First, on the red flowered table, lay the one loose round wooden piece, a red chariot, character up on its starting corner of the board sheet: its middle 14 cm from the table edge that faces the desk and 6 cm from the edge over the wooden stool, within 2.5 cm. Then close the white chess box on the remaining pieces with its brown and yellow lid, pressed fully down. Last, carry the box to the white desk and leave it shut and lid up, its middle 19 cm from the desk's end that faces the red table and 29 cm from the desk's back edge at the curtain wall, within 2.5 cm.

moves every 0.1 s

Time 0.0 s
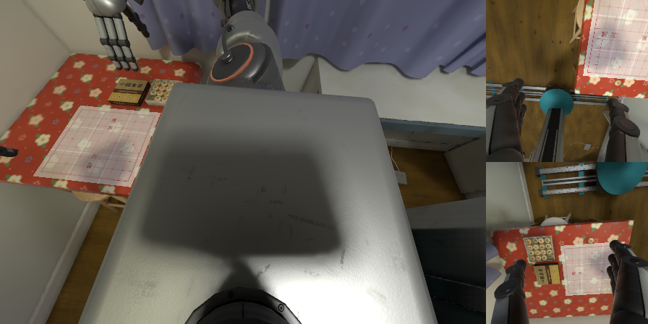C566 R425573373500600500489500401126t500425645i523574647m500574647r477574647e496550395 L374576272500600500511500599126t500576645i523426647m500426647r477426647e398536195 E416566

hold
E507499
E527495
E555490
E586484
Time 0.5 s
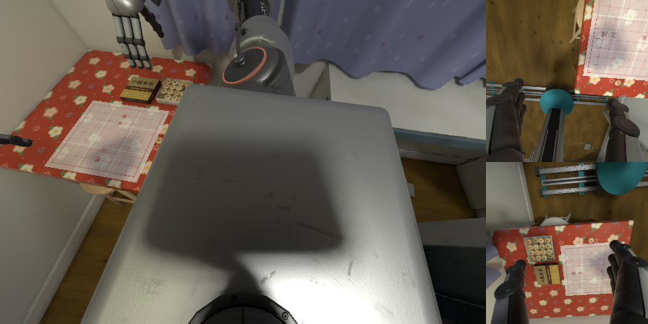C565 R438573379500600500479500402126t500425645i523574647m500574647r477574647e512550394 L378576284500600500521500598126t500576645i523426647m500426647r477426647e395536205 E422565

E614479
E637475
E652473
E658472
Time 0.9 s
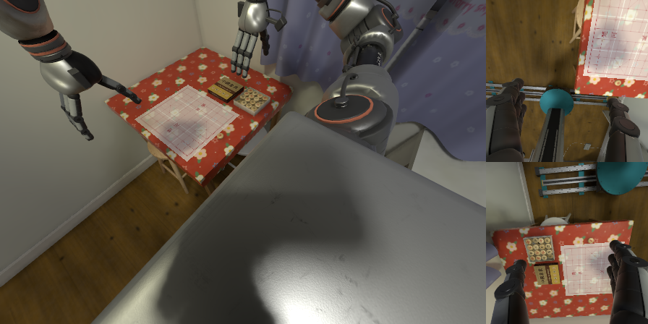C559 R523575389500600500431500428126t500425645i523574647m500574647r477574647e593552363 L422578339500600500569500572126t500576645i523426647m500426647r477426647e394538263 E454559

E656472
E645473
E627477
E601482
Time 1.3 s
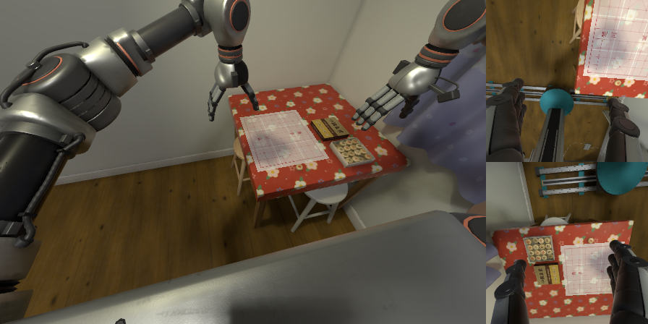C552 R612577342500600500401500485126t500425645i523574647m500574647r477574647e652554278 L502580364500600500599500515126t500576645i523426647m500426647r477426647e434540320 E491553

E569487
hold
hold
hold
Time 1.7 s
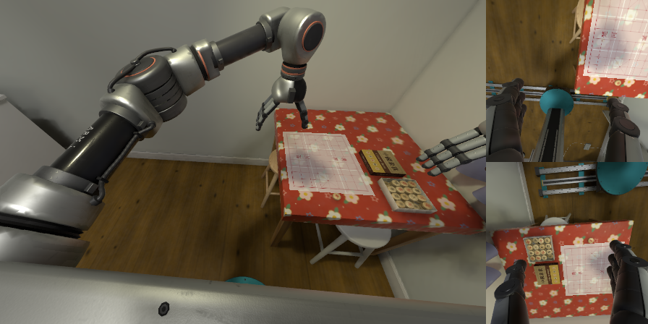C550 R635577312500600500400500508126t500425645i523574647m500574647r477574647e659554241 L533581359500600500600500492126t500576645i523426647m500426647r477426647e456540332 E505550

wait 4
Ri500501499r500501499
Ri500508497r500508497
Ri500517492r500517492
Ri500524486r500524486
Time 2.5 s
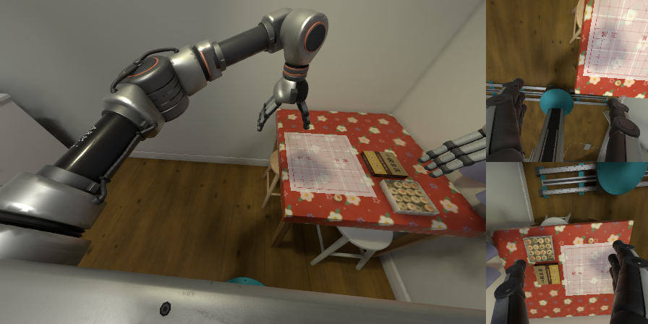C550 R635577311500600500400500509126t500425645i523581644m500574647r477581644e659554240 L533581359500600500600500491126t500576645i523426647m500426647r477426647e457540333 E505550

Ri500519487r500519487
Ri500514489r500514489
hold
hold
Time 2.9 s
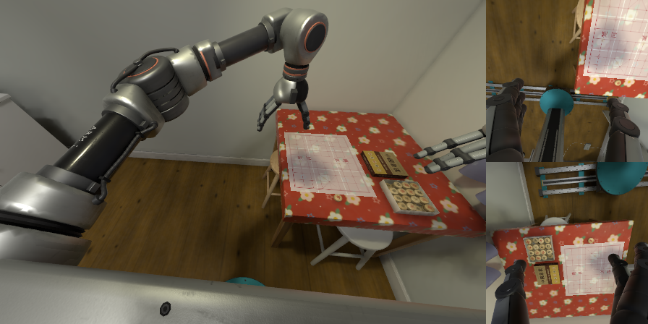C550 R635577311500600500400500509126t500424645i523600631m500574647r477600631e659554240 L533581359500600500600500491126t500576645i523426647m500426647r477426647e457540333 E505550

hold
R496507503t500505500i500501499m500496500r500501499 L490503501500492500500
R492514506500500501500t500510500m500490500 L479506502500485500500
R488522509t500512500m500488500 L468510504500483500500
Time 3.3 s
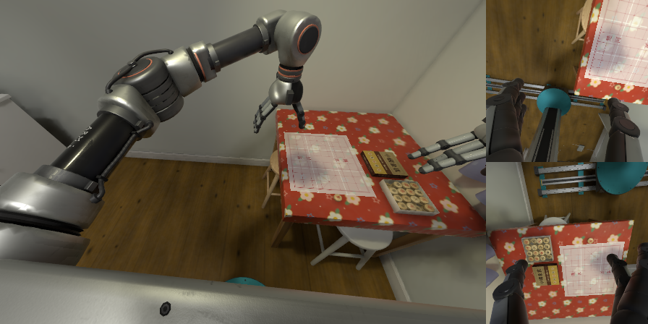C550 R634580312500600500400500509126t500427645i523602629m500571647r477602629e659555241 L530582359500600500600500500126t500576645i523426647m500426647r477426647e451541334 E505550

R485527512t500510499m500489499 L459513504500482500500
R483531513500500501500t500508499m500490499 L454514505499482500500
R482533513t500507500m500489500 L452514505499482500500
R483534513t500506500m500488500 L451515505499483500500
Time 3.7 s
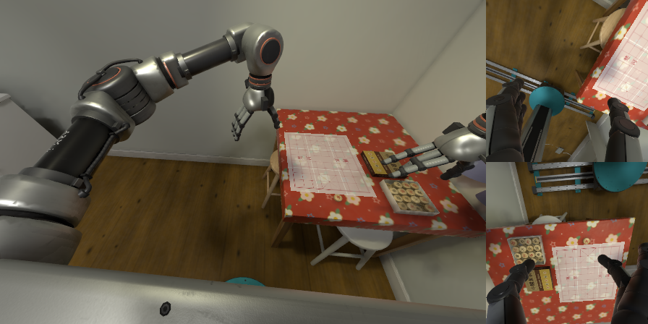C550 R626594318498600500400498509099t500439645i523602629m500555646r477602629e658560245 L509588361500600500595499530126t500576645i523426647m500426647r477426647e432546335 E505550

R483534514501500501500t500507500m500487499 L451515505499483501500
R482534514t500507500m500488495 L450515505499482501500
R482534514500500501500t500508500m500488489 L451515505500482500500
R482533514t500508500m500488486 L451515504500483500500
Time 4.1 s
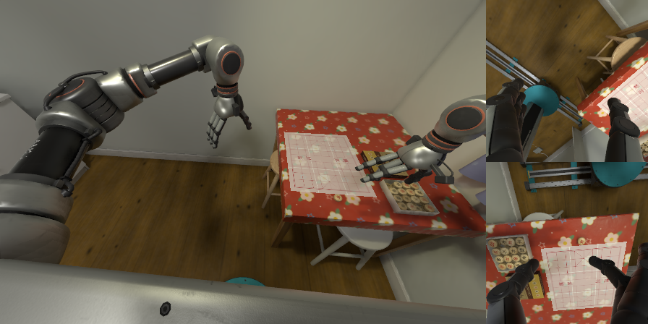C550 R618609324497600500400497509076t500446645i523602629m500540642r477602629e656567251 L487595364501600501584499555126t500576645i523426647m500426647r477426647e411551332 E505550

R482534514501500501500t500509498m500496493 L451515504499483501500
R482534513501500501500t500510495m500497494 L451515505499482501500
R483534513t500510492m500499497 L451515505500482500500
R484535512501500501500t500510489 L451514505500483500500
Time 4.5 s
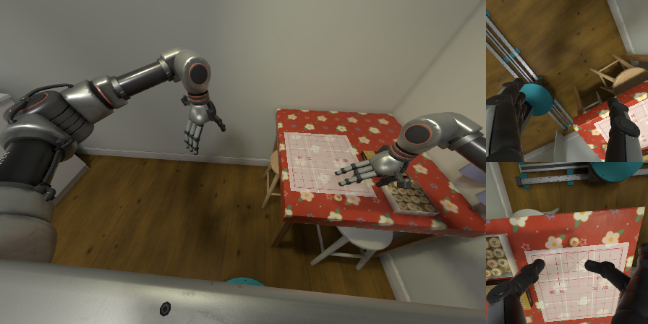C550 R610624330496600500400496509058t500457642i523602629m500533632r477602629e652575258 L465601366500600500566499575126t500576645i523426647m500426647r477426647e393555325 E505550

R486536511t500505492 L451515504500483500500
R488538509500500501500t500503494 L451515504500482501500
R491538507t500502496 L452514505499483501500
R495535504501500501500t500502496 L456513505500483500500
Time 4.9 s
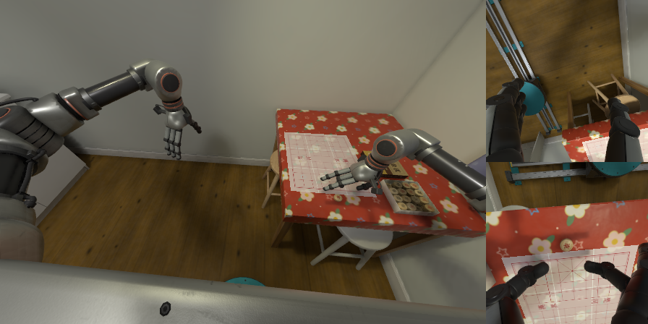C550 R605641335495600500401495509050t500464632i523602629m500532631r477602629e648583262 L444608368500600500544500590126t500576645i523426647m500426647r477426647e379558316 E505550

R498531501t500503501i500499501m500494498r500499501 L462511504500482500500
R500524500501500501500t500499502i500501500m500500499r500501500 L471509502500482501500
R500517500t500501500m500498499 L480506502500484501500
R500509500t500500498m500503501 L490503501500490500500
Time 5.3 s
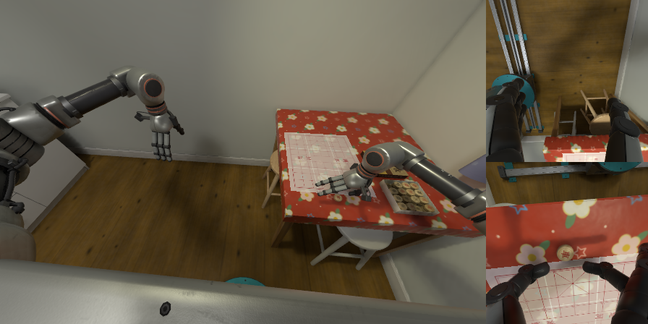C550 R604652335493600500401493509047t500465632i523603629m500530630r477603629e647587261 L430612369500600500518500598126t500576645i523426647m500426647r477426647e372560310 E505550

Rt500501497 L497501500
Ri500499501r500499501
hold
R500501500
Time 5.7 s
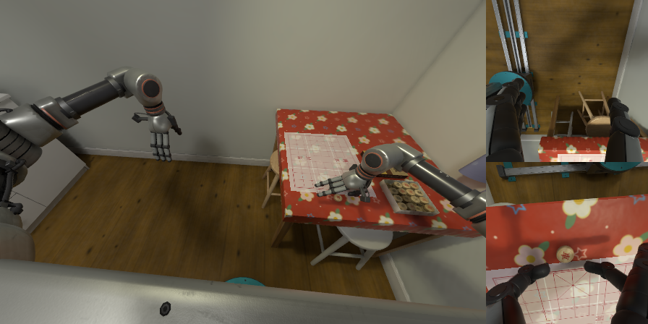C550 R604653335493600501401493509048t500467629i523603629m500532631r477603629e647588261 L430612369500600500515500599126t500576645i523426647m500426647r477426647e372560310 E505550

R500508500
R500515500
R500520500
R500521500
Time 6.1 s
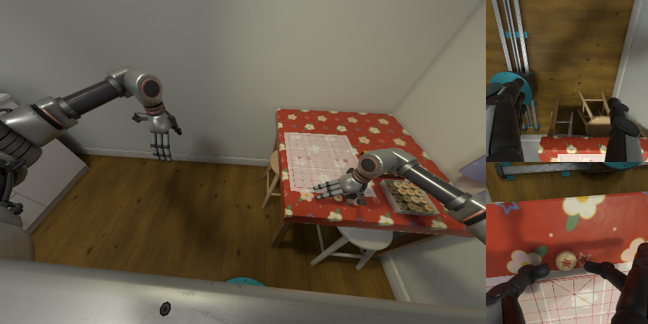C550 R604660335493600500401493509048t500467629i523602629m500532631r477602629e646590261 L430612369500600500515500599126t500576645i523426647m500426647r477426647e372560310 E505550

R500516500500499500500
R500509501
R500504500
hold
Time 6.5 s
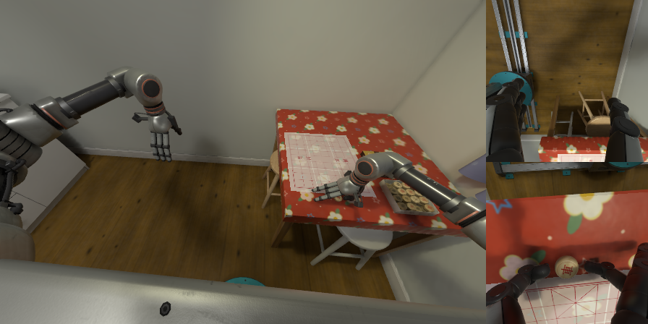C550 R604663335494600501401494508048t500467628i523602629m500532631r477602629e645591262 L430612369500600500515500599126t500576645i523426647m500426647r477426647e372560310 E505550

hold
Rt500505501m500497500
Rt500507501m500495500
Rt500507501
Rt500506501m500495500
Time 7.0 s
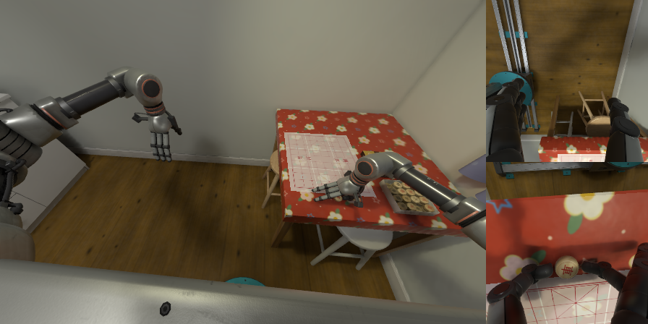C550 R605663335494600501401494508040t500471628i523602629m500528631r477602629e645591262 L430612369500600500515500599126t500576645i523426647m500426647r477426647e372560310 E505550

Rm500495500
Rm500495500
Rt500502501m500495500
Rt500502500m500495500
Rt500499500m500498499
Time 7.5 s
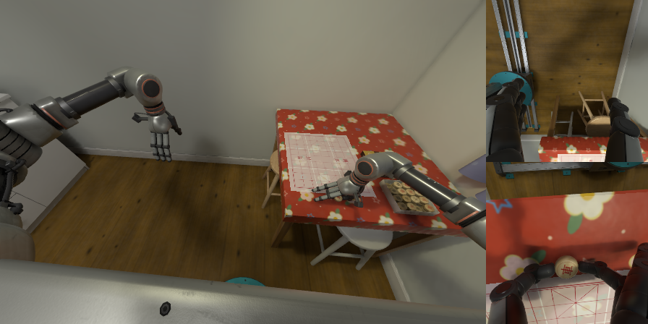C550 R604663335494600501401494508031t500474628i523602629m500522631r477602629e645591262 L430612369500600500515500599126t500576645i523426647m500426647r477426647e372560310 E505550

Rt500501499i500498501m500496498r500498501
Rt500503499i500495504m500493496r500495504
Ri500494505r500494505
Rt500505499i500494505m500492497r500494505
Ri500494505r500494505
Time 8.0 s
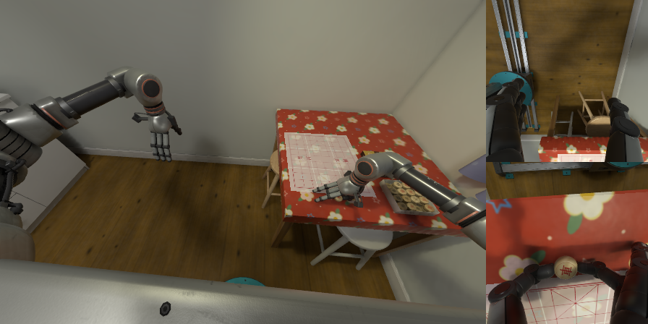C550 R604663335494600501401494508029t500474628i523596635m500521629r477596635e645592262 L430612369500600500515500599126t500576645i523426647m500426647r477426647e372560310 E505550

Ri500494505r500494505
Ri500493505r500493505
Rt500505499i500493504m500492497r500493504
R500501500i500496503r500496503
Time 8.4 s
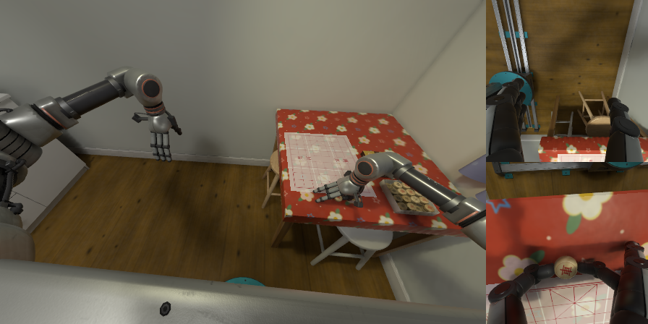C550 R604663335493600501401493508029t500474628i523590639m500521630r477591638e645592261 L430612369500600500515500599126t500576645i523426647m500426647r477426647e372560310 E505550

R501496500i500495503r500494504
R499490500i500494504r500493504
R491484504i500497502r500497502
R480482509i500498501r500498501
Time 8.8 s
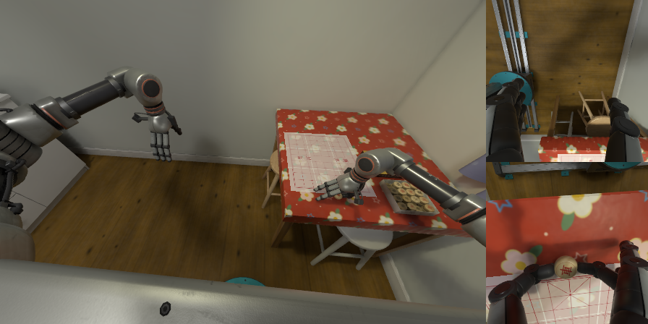C550 R601658336493600501401493508029t500474628i523586642m500521630r477586642e645591262 L430612369500600500515500599126t500576645i523426647m500426647r477426647e372560310 E505550

R466488514r500498501
R455496518i500500499r500498501
R451500520i500499500r500498501e474512535
R451500520i500497501r500498501
